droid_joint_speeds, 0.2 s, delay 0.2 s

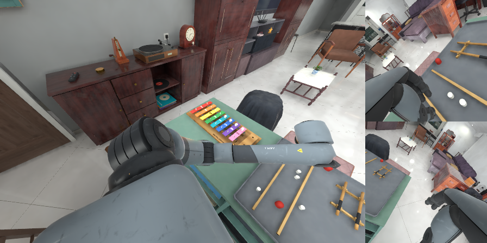R joints -31 69 75 126 94 -99 12, 336 -502 365, 0 0 -100, 100 0 0, 96, tips 17 -13 122, 29 106 123, 6 107 125, -18 107 121. L joints 36 12 -28 91 11 -83 32, 654 62 82, -1 0 -100, -99 13 1, 20, tips 17 -29 123, 25 -65 125, 6 -65 125, -13 -40 66. Torso joints 600. Base. Head 62 46. Camera 88 71 576, 33 61 -72, 88 -47 0

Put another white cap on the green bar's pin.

[0.00, 0.00, 0.00, -0.01, 0.00, 0.00, -0.01, 0.00, 0.000, 0.000, 0.000, 0.000, 0.000, 0.000, 0.000, 0.000, 0.000, 0.000, 0.000, 0.000, 0.02, 0.02, -0.15, -0.14, 0.04, 0.16, 0.10, 0.79, 0.000, 0.000, 0.000, 0.000, 0.000, 0.000, 0.000, 0.000, 0.000, 0.000, 0.000, 0.000, 0.000, 0.000, 0.000, 0.00, 0.00, 0.00]
